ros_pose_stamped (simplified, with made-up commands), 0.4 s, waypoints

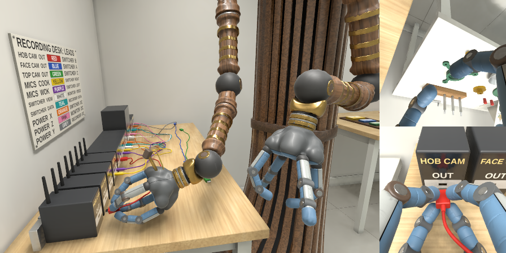R 731 -47 59, 80 -46 -38, -58 -48 -65, 18, tips 0 -20 178, 20 0 179, 0 18 178, -19 0 178. L 478 288 130, 42 0 -91, -64 71 -30, 32, tips 0 26 163, 144 0 160, 0 -26 162, -146 0 158. Base. Camera 918 526 436, -60 -76 -25, -78 63 -3
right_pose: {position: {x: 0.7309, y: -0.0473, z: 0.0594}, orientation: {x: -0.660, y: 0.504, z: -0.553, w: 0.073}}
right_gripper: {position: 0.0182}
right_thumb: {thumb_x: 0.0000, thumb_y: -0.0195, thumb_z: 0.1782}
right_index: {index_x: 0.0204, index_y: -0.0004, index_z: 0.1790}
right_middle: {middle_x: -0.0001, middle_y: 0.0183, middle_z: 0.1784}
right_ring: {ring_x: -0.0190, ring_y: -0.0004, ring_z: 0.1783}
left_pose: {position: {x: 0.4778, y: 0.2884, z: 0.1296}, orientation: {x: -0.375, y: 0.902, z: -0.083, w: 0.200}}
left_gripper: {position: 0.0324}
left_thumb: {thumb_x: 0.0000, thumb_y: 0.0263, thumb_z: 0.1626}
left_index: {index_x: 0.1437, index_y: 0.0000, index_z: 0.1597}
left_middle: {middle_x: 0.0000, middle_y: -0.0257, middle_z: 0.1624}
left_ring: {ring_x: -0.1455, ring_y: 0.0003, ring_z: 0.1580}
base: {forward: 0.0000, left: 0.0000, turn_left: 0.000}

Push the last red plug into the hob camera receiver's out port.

right_pose: {position: {x: 0.7393, y: -0.0512, z: 0.0548}, orientation: {x: -0.642, y: 0.514, z: -0.565, w: 0.070}}
right_gripper: {position: 0.0031}
right_thumb: {thumb_x: 0.0000, thumb_y: -0.0155, thumb_z: 0.1766}
right_index: {index_x: 0.0176, index_y: 0.0015, index_z: 0.1775}
right_middle: {middle_x: 0.0010, middle_y: 0.0135, middle_z: 0.1762}
right_ring: {ring_x: -0.0168, ring_y: -0.0022, ring_z: 0.1772}
left_pose: {position: {x: 0.4778, y: 0.2886, z: 0.1296}, orientation: {x: -0.375, y: 0.902, z: -0.083, w: 0.200}}
left_gripper: {position: 0.0325}
left_thumb: {thumb_x: 0.0000, thumb_y: 0.0262, thumb_z: 0.1627}
left_index: {index_x: 0.1467, index_y: 0.0000, index_z: 0.1572}
left_middle: {middle_x: 0.0004, middle_y: -0.0254, middle_z: 0.1623}
left_ring: {ring_x: -0.1457, ring_y: 0.0003, ring_z: 0.1578}
base: {forward: 0.0001, left: 0.0001, turn_left: 0.000}
